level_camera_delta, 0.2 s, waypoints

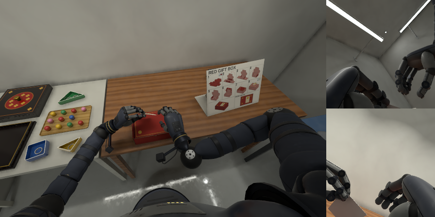R -9 486 330, -42 63 65, -9 -74 66, 30, tips 15 24 124, 21 69 125, 4 70 125, -13 69 122, -27 72 110. L -96 495 349, 91 19 38, -21 98 0, 0, tips 12 -43 123, 21 -50 125, 4 -52 125, -12 -48 121, -28 -49 109. Base. Head -9 52. Camera 1487, 0 78 62, 100 0 0

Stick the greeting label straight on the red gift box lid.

R473493496503515511499t500500500i500500501m500501500l500500500 L500500500500500500501t504495499i500503499m501503498r500499501l500500500 B500500500 E501500
